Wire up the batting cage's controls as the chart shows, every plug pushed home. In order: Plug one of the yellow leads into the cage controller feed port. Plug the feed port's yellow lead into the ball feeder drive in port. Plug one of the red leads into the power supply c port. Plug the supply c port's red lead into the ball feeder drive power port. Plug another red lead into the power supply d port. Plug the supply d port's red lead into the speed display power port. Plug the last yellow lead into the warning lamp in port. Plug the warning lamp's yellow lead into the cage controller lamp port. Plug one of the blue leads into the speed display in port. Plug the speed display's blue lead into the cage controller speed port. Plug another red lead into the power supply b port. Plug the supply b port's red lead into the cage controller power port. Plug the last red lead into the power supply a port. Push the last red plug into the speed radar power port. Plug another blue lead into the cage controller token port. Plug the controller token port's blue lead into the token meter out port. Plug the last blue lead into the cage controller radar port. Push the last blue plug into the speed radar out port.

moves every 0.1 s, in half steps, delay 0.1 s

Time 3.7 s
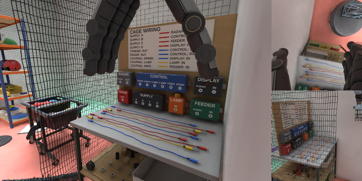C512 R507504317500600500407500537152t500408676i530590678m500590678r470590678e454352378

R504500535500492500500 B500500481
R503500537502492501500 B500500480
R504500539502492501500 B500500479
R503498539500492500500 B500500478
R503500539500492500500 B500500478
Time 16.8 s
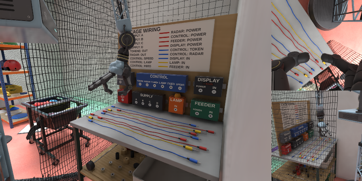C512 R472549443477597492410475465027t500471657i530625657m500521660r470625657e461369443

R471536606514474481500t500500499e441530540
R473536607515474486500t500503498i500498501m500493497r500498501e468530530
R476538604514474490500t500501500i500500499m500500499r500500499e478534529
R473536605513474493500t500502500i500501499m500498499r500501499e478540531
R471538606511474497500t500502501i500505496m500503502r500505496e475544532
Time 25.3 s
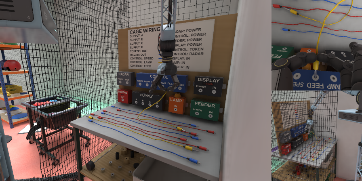C512 R549552476505599510413500549000t500488658i530596676m500508661r470596676e522393399

Ri500511493r500511494
Ri500511493r500511493
Ri500511492r500511493
Ri500511492r500511492
Ri500504497r500508494
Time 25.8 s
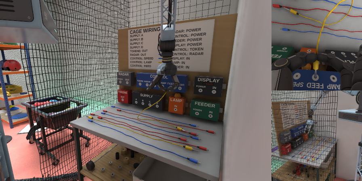C512 R549551476505599510413500549000t500488658i530616665m500508661r470617664e522393399

Rr500505495
hold
hold
R507508511
R514516521499498502500
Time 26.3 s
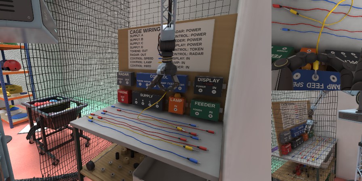C512 R549552476505599510413500549000t500488658i530619662m500508661r470617664e522393399

R514516523
R508510515
R504504508501500498500
R502502507
R502494507
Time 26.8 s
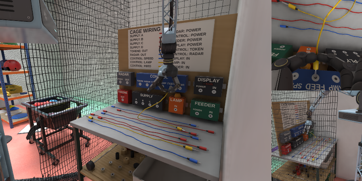C512 R551554480505599509412500548000t500488658i530619662m500508661r470617664e524399400

R501486504
R499480502
R497480503
R498480506t500508495i500504496r500504497
R500482506
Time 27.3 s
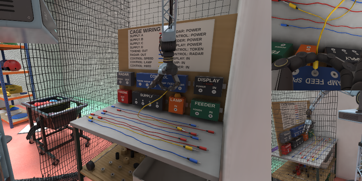C512 R551551481505599509412500548000t500488659i530620662m500508661r470617664e523397400

R504488508i500505495
R509494511t500509494i500505496r500504497
R510498516r500504497
R511498518t500508495r500504496
R508498513
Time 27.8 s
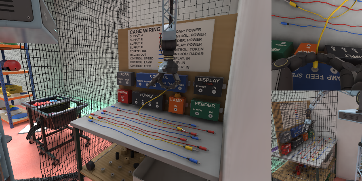C512 R552550483505600509412500548000t500487659i530627655m500508661r470622660e523397401

hold
hold
hold
hold
hold
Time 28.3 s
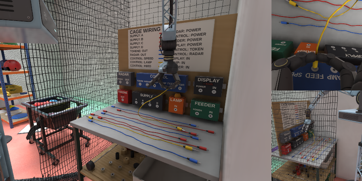C512 R552550484505600509412500548000t500487659i530627655m500508661r470624657e523398401

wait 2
R508496513
R511496518
R514496521
R516498522
R514498521
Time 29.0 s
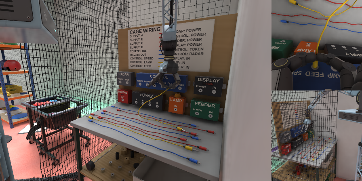C512 R553550486505600509412500548000t500487659i530627655m500508661r470624657e523399402

R513496519
R513496519
R512496514
R506496506
R503498499
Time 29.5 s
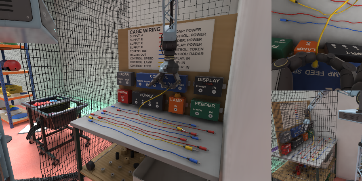C512 R554550487505599509412500548000t500487659i530627655m500508661r470624657e523400402

hold
R503498499
hold
hold
R503498499500500500500t500503501m500488495r500502498
Rt500478517i500499501m500519517r500501499
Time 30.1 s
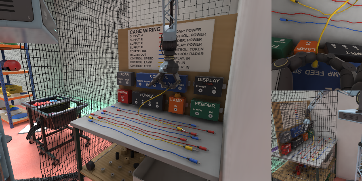C512 R554550487505599509412500548000t500487659i530627655m500508661r470624657e523399402

Rt500442521i500498501m500566521
Rt500430514i500498502m500579514r500499501
Rt500445501m500556500
Rm500527494
Rt500488497
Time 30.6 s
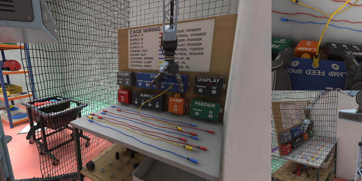C512 R554550487505599509412500548142t500418679i530625657m500583680r470625657e523400402

R500500500t500495499
hold
R498500499t500500499m500497500
R497500497t500504499m500493500
R495496490t500507499m500490500
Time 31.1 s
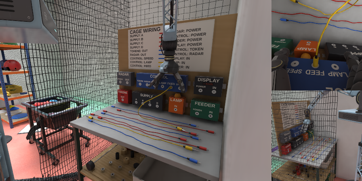C512 R554550487505599509412500548150t500413677i530625657m500586678r470624657e523399402

R489492482t500509499m500490500
R484482472500504500500t500509499m500490500
R476474463500512500500t500507499m500490499
R472464456500518500500t500506499m500490499
R465456445500522500500t500506500m500490500
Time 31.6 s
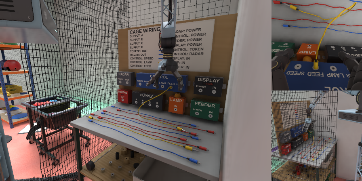C512 R550546480506599509415500553123t500424676i530625657m500570678r470624657e522393399

R465456432500524500500t500507500m500490500
R466462422499522502500t500508500m500489500
R471478411499514502500t500509500m500488500
R479494401t500509500m500489500
R482504392t500509500m500489497
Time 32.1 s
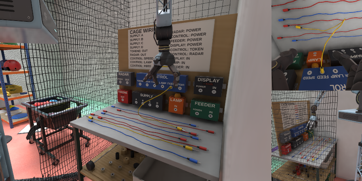C512 R542537461507599509425500566096t500434676i530625657m500554678r470624657e514375393

R482508392497500501500t500509500m500489492
R483510394t500509500m500489487
R484512398t500509500m500490486
R488510410t500509499m500490491
R491506430t500510494m500490496
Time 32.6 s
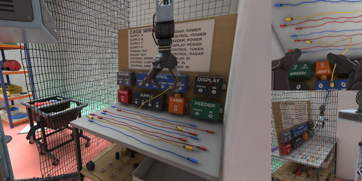C512 R538539434507599508425500566065t500447676i530625657m500535663r470624657e512366383

R493504456t500511489m500490499
Rt500511485m500490499
Rt500510487m500494499
Rt500509492m500495500
Rt500507497m500497500
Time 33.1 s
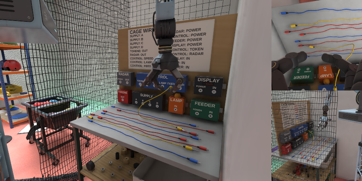C512 R537540426507599508425500566034t500465659i530625657m500522660r470624657e512364380

Rt500506500
Rt500505501
R502500501500496500500t500506501
R506502502501492498500t500506500
R508502502501490496500t500505500
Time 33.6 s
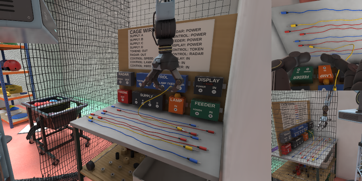C512 R538540426507599508424500565023t500473658i530625657m500519660r470624657e512364380

R509504505499488496500t500501499m500498499
R508504507499484496500t500503498i500498502m500492497r500496503
R512506508499480496500t500502500i500500499m500501500r500501500
R515506507500476494500t500503499i500499500m500497499r500499501
R516506509500474494500t500501501i500502498m500504502r500502499
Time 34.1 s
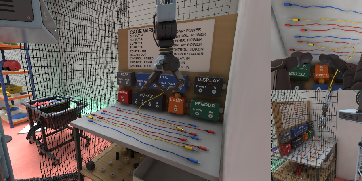C512 R540541428509599509416503553016t500478658i530622659m500516659r470624658e512366381

R515506511500470492500i500505496
R517508514499468491500i500505496m500503501
R519510514499466491500e505512512
R520510517499464491500e508514507
R520510515499460491500i500501499e507512511
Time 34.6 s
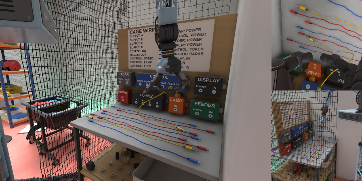C512 R545544432514598512404511524018t500478658i530623658m500519660r470625657e514369384

R519510519497456489500e503512518
R519512521497454489500e503514518
R518514522497452489500e502514520
R518512522497450489500e502514520
R516512524497448489500
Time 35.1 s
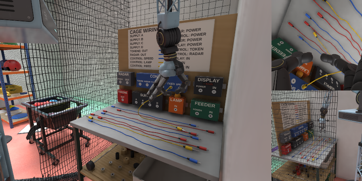C512 R550547437517597516404520482018t500478658i530623658m500519660r470625657e515373388

R516514524495448488500
R514516523495446488500
R511516524493442487500e505518518
R511516524493440487500e505518518
R509516524493440487500e505518516
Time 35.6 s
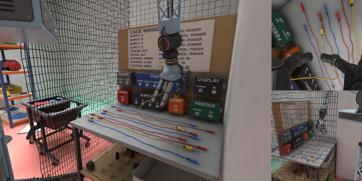C512 R553551443518596520424527441018t500478658i530623658m500519660r470625657e516376392

R506520521493440487500e508524513
R504520520493438487500e507520513
R503520518491438489500e507522513
R499522516491436489500e507522513
R499526516489430488500
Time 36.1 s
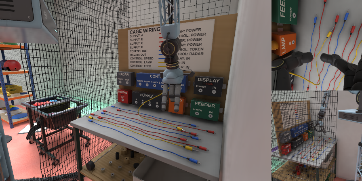C512 R554556448516596524472527408018t500478658i530623658m500519660r470625657e517382398

R497528516489428488500
R498524512491434489500e507522511
R496524507491434489500e510524507
R497524501488436490500e507522513
R497524503488436490500e503522518
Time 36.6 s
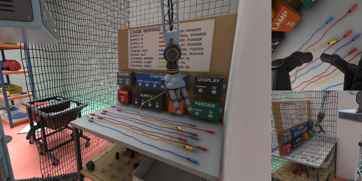C512 R553563450511597524528520406018t500478658i530623658m500519660r470625657e517387402

R496528501487432489500e502524520
R497530497487434489500e500524521
R499524496487440489500e498520520
R498524493486440491500e498520520
R498522493487442494500
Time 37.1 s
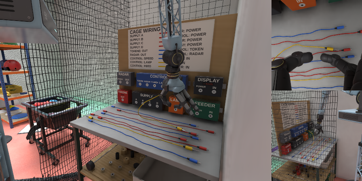C512 R552570450508598518576506435018t500478658i530623658m500519660r470625657e518393407

R503522490487444494500
R504522489485444493500
R504522489485446493500
R506520489487448494500
R507518485487452494500e498516514
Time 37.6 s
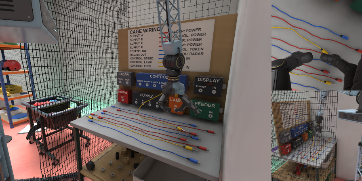C512 R553576447506599509599495485018t500478658i530623658m500519660r470625657e517399412

R509516486487454494500e498516514
R507516490487456494500e498516514
R507514490487458496500e497518516
R508514488489460496500
R510512488489464496500
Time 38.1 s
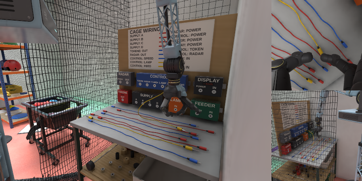C512 R555580444508600502597492521018t500478658i530623658m500519660r470625657e517402415

R509510490489466496500
R511508493490470497500
R509508490490472497500
R509506490492476498500e498508508
R508506494492480498500e501510504
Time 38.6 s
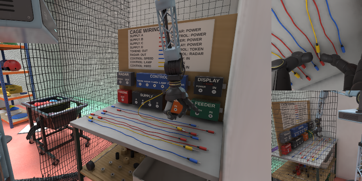C512 R558582441511599496586492551018t500478658i530623658m500519660r470625657e516405418

R508504496494482498500
R506504495494484498500
R504502495496488499500
R503502499498492499500
R503502499498496499500
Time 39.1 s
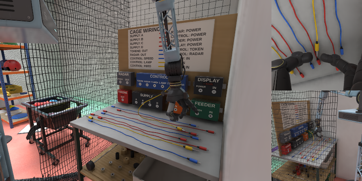C512 R559583440513599493579494561018t500478658i530623658m500519660r470625657e516407418

hold
hold
hold
R498516506501498498500
R498534512
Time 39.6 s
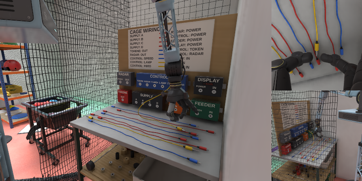C512 R560583440513599493578494562018t500478658i530623658m500519660r470625657e516407419

R497548516500496500500
R500546515501496498500
R498542508
R498534506501498498500
R501528504
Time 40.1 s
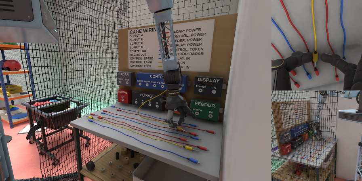C512 R559595443515599493576493564018t500478658i530623658m500519660r470625657e515417423

R499526502
R500516500
hold
Rt500500501
hold
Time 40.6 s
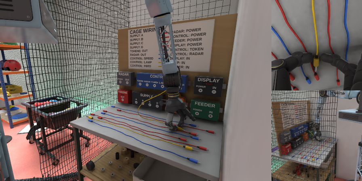C512 R559598443514599493576493565017t500479657i530623658m500519660r470625657e516421424

Rt500499501m500499500
Rm500495500
hold
Rm500495500
Rm500495500
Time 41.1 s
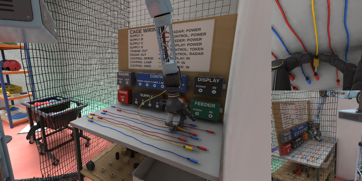C512 R559598443514599493576493565013t500478656i530623658m500515660r470625657e516421424

Rm500495500
Rm500495500
Rm500495500
Rm500495500
Rm500495500
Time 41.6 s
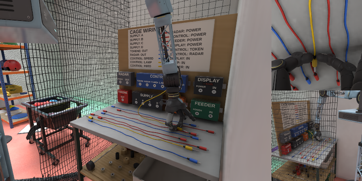C512 R559598443514599493576493565006t500478656i530623658m500508660r470625657e516421424

Rt500504500i500500499m500494497r500499501
Rt500509498i500497503m500488492r500495504
R499504502t500512496i500494505m500485490r500492507
R491486501t500510497i500494505m500488493r500493506
R484462499t500510497i500494505m500487492r500492506
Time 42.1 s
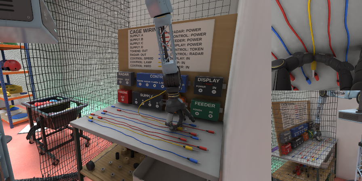C512 R558597443514599493576493565000t500482656i530617664m500503659r470618663e515420425

R475442499t500511496i500494504m500485491r500493505
R472434495t500511495i500496503m500484489r500495504
R473432494t500512494i500496503m500482488r500493505
R476432490t500512493i500495503m500481487
R483434488496492499500i500497502r500497502
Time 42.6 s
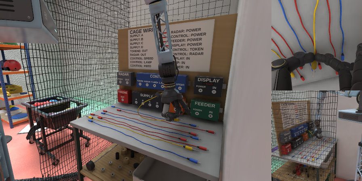C512 R552581442515599494576492565000t500483658i530609670m500504660r470608670e509403426

R488436484492484498500
R496432478489476494500t500513493i500497502
R503426470488470492500i500497502r500499500
R512422462488466490500
R520424456491464489500r500497501
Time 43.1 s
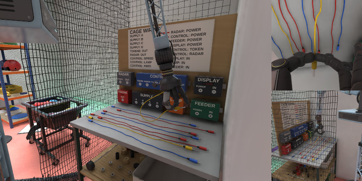C512 R552563435523597491559494580000t500484658i530606672m500504661r470606671e499387428

R528428452491462489500r500495503
R532434451492462491500r500494503
R542446452492462491500
R554460448494462492500r500496502
R561478452495460494500r500496502
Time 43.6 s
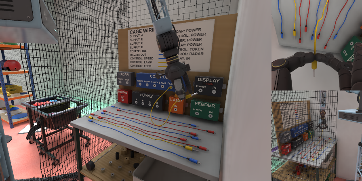C512 R561548424533594495531495595000t500484658i530606672m500504661r470599674e492377426

R565490453497460497500e531506474
R567508460499460497500e539522477
R564522470498462499500e545536478
R554540488498462499500e547548485
R544552501499460502500e544558495
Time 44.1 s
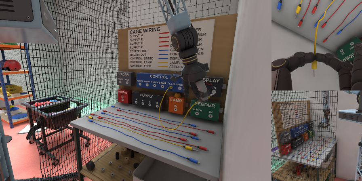C512 R578550415534594506492497600000t500484658i530605672m500504661r470596676e503382419

R530562512499460504500e540564500
R521564519497460503500e535564501
R515562526497460503500e532560498
R514562523496460505500e530560497
R516560522496462505500e527562500
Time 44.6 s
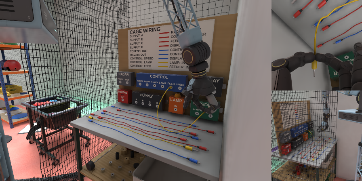C512 R584565419528595514461498592000t500484658i530605672m500504661r470596676e511394418

R517556524496462507500e520564509
R521552527496462507500e514568517
R523550528494460506500
R526546531492460504500
R530542532492462504500
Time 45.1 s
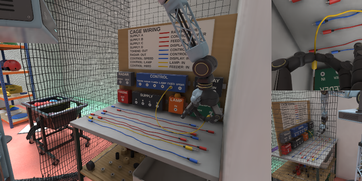C512 R589581427515597516429499570000t500484658i530605672m500504661r470596676e516416423

R532538533492462504500
R532536533492464504500
R535532541493474502500
R539528548496486501500
R538518552
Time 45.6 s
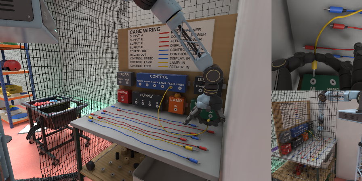C512 R597589436508599514413500550000t500484658i530605672m500504661r470596676e515431427

R532506546
R520500529
hold
hold
hold
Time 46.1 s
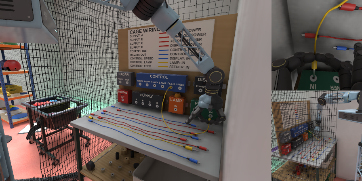C512 R602591444508599513413500549000t500484658i530605672m500504661r470596676e514441429

Ri500504497r500507496
Ri500507495r500511494
Ri500508495r500511494
Ri500509493r500511493
Ri500508494r500511493
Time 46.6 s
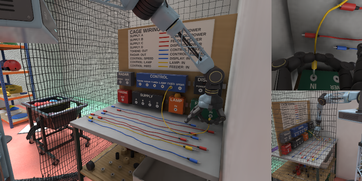C512 R602591444508599514413501549000t500484658i530613667m500504661r470607670e514441429

Ri500508494r500511492
Ri500508493r500510492
Rr500509493
hold
hold
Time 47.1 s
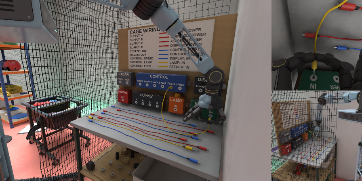C512 R602591444508599514413501549000t500484658i530620661m500504661r470624658e514441429

R508504513
R516510524
R514512523
R508508513
R506502508502500501500
